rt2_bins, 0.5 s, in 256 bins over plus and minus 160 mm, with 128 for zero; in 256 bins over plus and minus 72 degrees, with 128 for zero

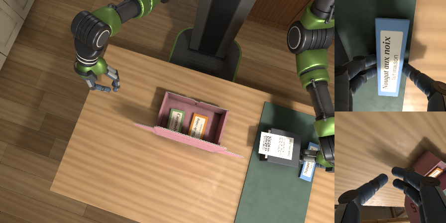R 529 -288 155, 15 36 -92, -62 76 20, 6, tips 0 -12 146, 12 11 146, -12 11 147. L 540 473 25, 8 -3 -100, 9 100 -2, 37, tips 0 27 144, 12 -29 146, -12 -27 146. Base. Camera 693 -31 933, -18 -6 -98, -31 95 0

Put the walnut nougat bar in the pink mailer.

0 128 128 128 128 128 128 242 128 128 128 128 128 128 128 128 128 126 127 186 128 128 128 210 128 128 128 128 129 127 128 129 128 128 128 128
